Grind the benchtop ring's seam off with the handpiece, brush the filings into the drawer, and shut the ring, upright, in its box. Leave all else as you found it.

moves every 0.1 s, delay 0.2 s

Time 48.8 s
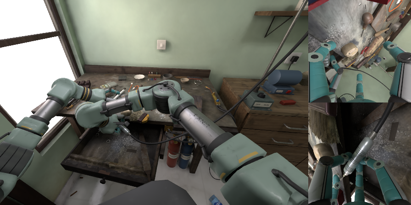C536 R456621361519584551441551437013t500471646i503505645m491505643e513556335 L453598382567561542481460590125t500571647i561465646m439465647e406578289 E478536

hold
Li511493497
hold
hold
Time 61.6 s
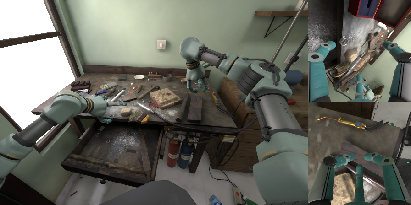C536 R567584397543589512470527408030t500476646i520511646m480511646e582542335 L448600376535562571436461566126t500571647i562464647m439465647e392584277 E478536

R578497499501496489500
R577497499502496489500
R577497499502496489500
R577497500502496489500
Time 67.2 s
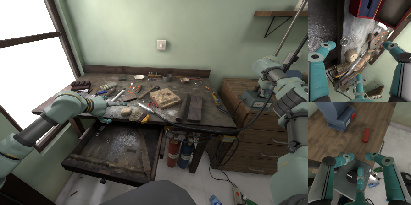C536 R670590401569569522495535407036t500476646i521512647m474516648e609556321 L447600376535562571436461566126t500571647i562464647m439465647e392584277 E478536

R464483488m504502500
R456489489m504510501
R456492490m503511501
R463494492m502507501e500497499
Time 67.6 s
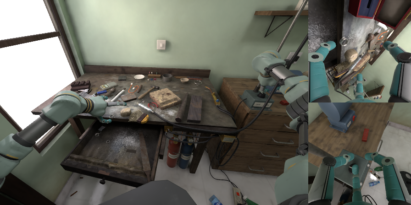C536 R662583398570568523495537407031t500476646i521512647m477503646e614555315 L447600376535562571436461566126t500571647i562464647m439465647e391584277 E478536

R473495494
R485496495
R493497497
hold
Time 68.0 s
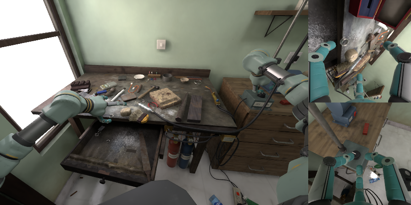C536 R650581396570568523495537407032t500476646i521512647m479512647e616554313 L447600376535562571436461566126t500571647i562464647m439465647e391584277 E478536

hold
hold
R495497501503501500500t500493500i506504500m494504500
R490495504506501501500
R480492509513502503500
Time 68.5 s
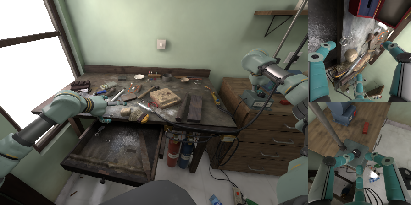C536 R649581396570568523494537407032t500476646i521512647m479512647e616554313 L447600376535562571436461566126t500571647i562464647m439465647e391584277 E478536

R471489512519503505500
R459485516526504508500
R450482518530505509500
R444480517532505510500
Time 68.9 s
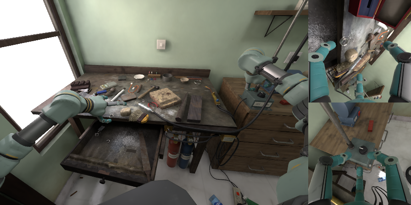C536 R641579400568566533490552415045t500469646i526515647m474516647e616554313 L447600376535562571436461566126t500571647i562464647m439465647e391584277 E478536

R443480514532505509500
R444481510531505508500
R446483507530505508500
R446484504529505508500
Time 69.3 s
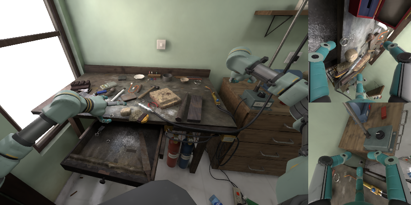C536 R621572407563556553478579443046t500469646i527516647m474516647e616554314 L447600376535562571436461566126t500571647i562464647m439465647e391584277 E478536

R447486502529504508500
R448488500529504509500
R449490499529503510500
R449492498528503511500
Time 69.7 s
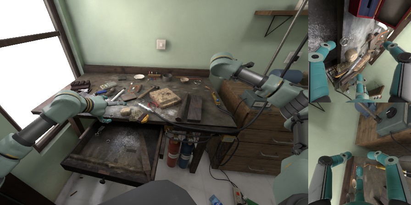C536 R602566409562540568467591476046t500469646i527516647m474516647e612556317 L447600376535562571436461566126t500571647i562464647m439465647e392584277 E478536

R449495498528503512500
R448497498528502515500e472514520
R449500498528502517500e471516519
R448502498527502521500e466518520
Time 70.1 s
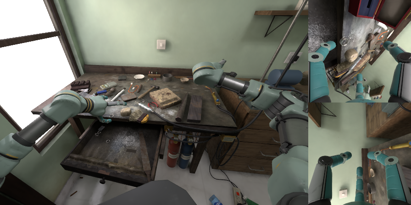C536 R581564409560521577452586514046t500469646i527516647m474516647e603562325 L447600376535562571436461566126t500571647i562464647m439465647e392584277 E478536

R447504498526502524500
R444504499525503528500
R442503500524503532500
R440501500523503537500
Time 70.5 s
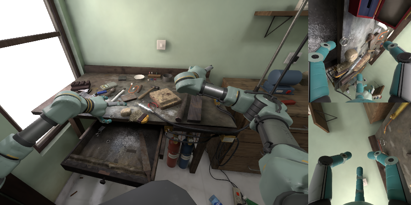C536 R564565410558512581434564538046t500469646i527516647m474516647e594567330 L447600376535562571436461566126t500571647i562464647m439465647e392584277 E478536

R439497498522503540500e440524515
R438492495521502543500e438520512
R438486492520502544500e438517508
R441482488519501545500e440515504
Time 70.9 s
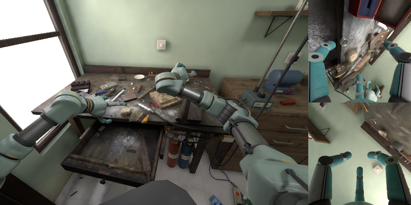C536 R540565410554516583416508554046t500469646i527516647m474516647e569580337 L448600376535562571436461566126t500571647i562464647m439465647e392584277 E478536

R444480485519500546500
R449479480520499546500
R452480477520499545500
R457487472520498545500e465518491
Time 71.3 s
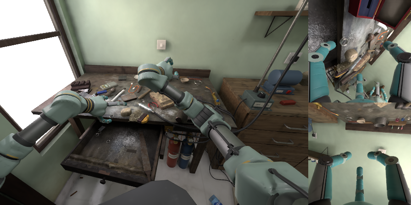C536 R519559405542524587430448549046t500469646i527516647m474516647e548586338 L448600376535562571436461566126t500571647i562464647m439465647e392584277 E478536

R461496468520496543500e475525487
R466513463519493540500e491536483
R469529460517490534500e504545479
R474546458512487526500e519549476
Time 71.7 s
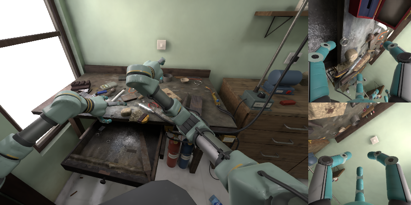C536 R505557396528521594463412531046t500469646i527516647m474516647e539592335 L448600376535562571436461566126t500571647i562464647m439465647e392584277 E478536

R477556458507485518500e529546474
R482562457502484511500e535542473
R484563455499483507500e538537472
R488563453496483505500e538533471
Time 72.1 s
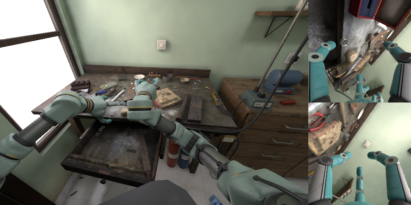C536 R494574382506514599490402514046t500469646i527516647m474516647e542609326 L448600376535562571436461566126t500571647i562464647m439465647e392584277 E478536

R490561452494483504500e538528472
R493553455493485503500e533521475
R495542462493488503500e527515480
R497528472494492502500
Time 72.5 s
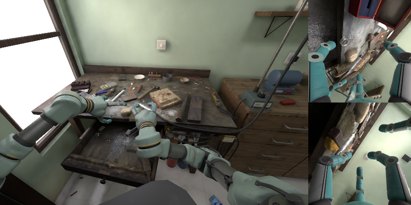C536 R489597365484518597493402517046t500469646i527516647m474516647e556622315 L448600376535562571436461566126t500571647i562464647m439465647e392584277 E478536

R499517482496495501500
R500508490
hold
hold
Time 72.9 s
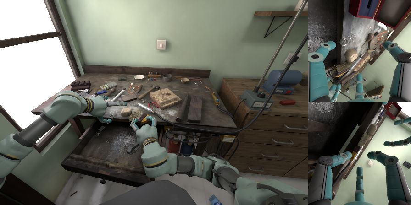C536 R487608355474524594494403523046t500469646i527516647m474516647e563627309 L448600376535562571436461566126t500571647i562464647m439465647e392584277 E478536

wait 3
R500498500
R501499501
hold
hold
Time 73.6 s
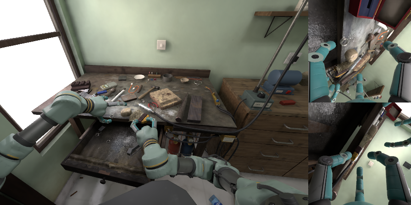C536 R488608355474524593493403523046t500469646i527516647m474516647e564627308 L448600376535562571436461566126t500571647i562464647m439465647e392584277 E478536

hold
R500498499500499500500
R499498499 L499498498 B500500499
R498498498 L498498497500499500500 B500501497
R497499498500499500500 L496498496500498500500 B501503494
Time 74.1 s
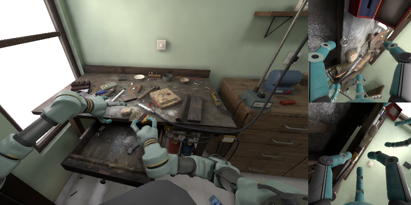C536 R488608355473524593493403523046t500469646i527516647m474516647e565627309 L448600376535562571436461566126t500571647i562464647m439465647e392584277 E478536

R495499498500498500500 L494499495500498500500 B501504491
R493499498500497500500 L491499494500497500500 B502504489
R492498498500497500500 L490499493500497500500 B502505487
R492499497500497500500 L490498493500497500500 B502506485
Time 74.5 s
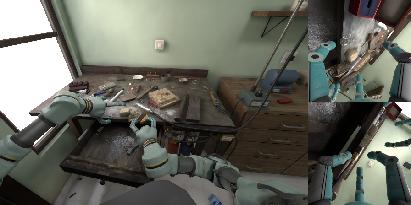C536 R486608355472524593493403523046t500469646i527516647m474516647e564626309 L446600375534562571435461565126t500571647i562464647m439465647e391584276 E478536

R491499497500496500500 L488499492500496500500 B502507482
R490499496500495500500 L486498490500496500500 B503508481
R489498497500495500500e500493508 L486499489500495500500 B503508480
R488499496500495500500e498493509 L485499489500495500500 B503508478
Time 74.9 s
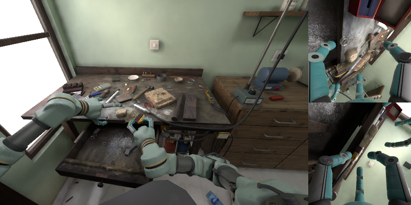C536 R483608354468524591492403523046t500469646i527516647m474516647e563626310 L442600373530562573432461562126t500571647i562464647m439465647e388585273 E478536

R487498496501495500500 L485499488500495500500 B503509477
R488499495500495500500 L485498487500495500500 B503510476
R486498495500494500500 L483498486500494500500 B503510476
R486498494500494500500 L484498485500494500500 B504510475
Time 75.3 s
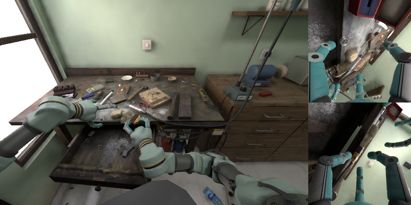C536 R478608353461524589490403522046t500469646i527516647m474516647e563623313 L435600368525562575428461557126t500571647i562464647m439465647e383585268 E478536

R487499495500494500500 L484498485500494500500 B504509476
R488499495500494500500 L485499486500495500500 B504509476
R488499495500494500500 L485499486500495500500 B503509476
R489498494500495500500 L487498486500495500500 B503509476
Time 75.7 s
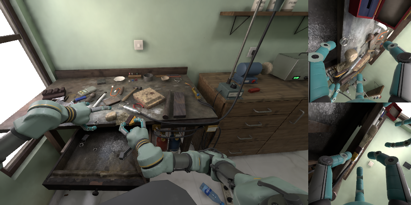C536 R473608352456525586489403522046t500469646i527516647m474516647e562623314 L430600364520562576424461552126t500571647i562464647m439465647e381585264 E478536

R488498493500495500500e498494506 L487498486500495500500 B503509478
R489498494500495500500 L488498486500495500500 B503509480
R490499495500495500500 L489499487500495500500 B502508481
R492499495500496500500 L490500488500496500500 B502507482
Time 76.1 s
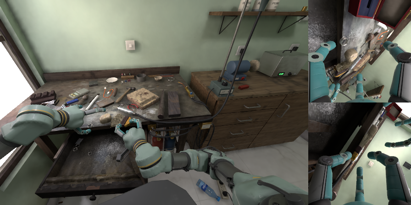C536 R469608349450525583487403521046t500469646i527516647m474516647e560622316 L424600359515562577421461547126t500571647i562464647m439465647e377585259 E478536

R493499495500496501500 L493499490500497501500 B502506484
R494499495500497501500 L493499491500497501500 B502505486
R495499497500497500500 L494499492500497500500 B502504489
R496498497 L496499493 B501504491
